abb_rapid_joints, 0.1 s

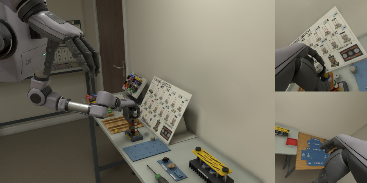R joints 33 99 135 -87 81 -135, 325 -310 599, 0 0 -100, 100 0 0, 96, tips 15 -12 123, 26 105 124, 5 106 125, -16 106 122, -40 102 103. L joints -24 6 103 -50 -50 75, 360 401 145, 23 25 -94, -63 -70 -34, 27, tips 15 -18 124, 23 -77 126, 5 -43 74, -11 -40 66, -27 -38 59. Torso joints 768. Base. Camera 554 -887 752, -12 94 -33, 99 11 -4
T_ROB_R: MoveAbsJ [32.7,98.8,134.7,-86.8,80.8,-135.3], vmax, fine, tool0;
T_ROB_R: g_MoveTo 96.0;
T_ROB_R: Set_thumb [15.0,-12.0,123.1];
T_ROB_R: Set_index [25.9,105.4,124.4];
T_ROB_R: Set_middle [5.0,106.3,125.3];
T_ROB_R: Set_ring [-16.1,106.2,121.7];
T_ROB_R: Set_little [-39.7,102.0,103.2];
T_ROB_L: MoveAbsJ [-23.8,5.9,103.2,-50.0,-50.3,75.1], vmax, fine, tool0;
T_ROB_L: g_MoveTo 26.7;
T_ROB_L: Set_thumb [15.1,-18.5,124.1];
T_ROB_L: Set_index [23.2,-77.1,125.9];
T_ROB_L: Set_middle [5.0,-43.2,73.7];
T_ROB_L: Set_ring [-11.3,-40.3,66.2];
T_ROB_L: Set_little [-27.1,-38.0,59.2];
Set_torso [768.4];
Set_base [0.0,0.0,0.0];

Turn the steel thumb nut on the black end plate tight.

T_ROB_R: MoveAbsJ [32.7,98.7,134.7,-86.8,80.9,-135.2], vmax, fine, tool0;
T_ROB_L: MoveAbsJ [-25.5,4.5,104.3,-51.6,-49.8,75.6], vmax, fine, tool0;
T_ROB_L: g_MoveTo 25.9;
T_ROB_L: Set_thumb [15.1,-18.9,124.1];
T_ROB_L: Set_index [23.2,-74.1,125.9];
T_ROB_L: Set_middle [5.0,-43.2,73.8];
T_ROB_L: Set_ring [-11.4,-40.3,66.3];
T_ROB_L: Set_little [-27.4,-38.0,59.3];
Set_base [0.1,0.0,0.0];
